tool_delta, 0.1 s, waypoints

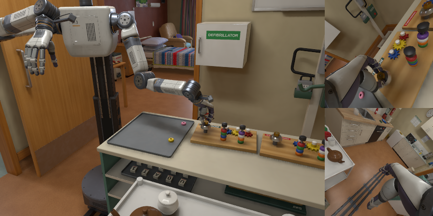R -430 192 867, 0 100 0, -4 0 -100, 96, tips 15 -12 123, 21 106 124, 4 106 125, -13 107 122, -28 104 102. L 220 551 1121, 0 100 -1, -76 -1 -65, 27, tips 15 -26 124, 24 -68 125, 6 -68 125, -10 -40 66, -21 -39 59. Base. Camera 640, -1 39 92, 100 2 0

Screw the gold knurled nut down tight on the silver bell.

R501500500 L500501500501499469499t500500500i500500500m500500500r500501500l500500500 B500500500
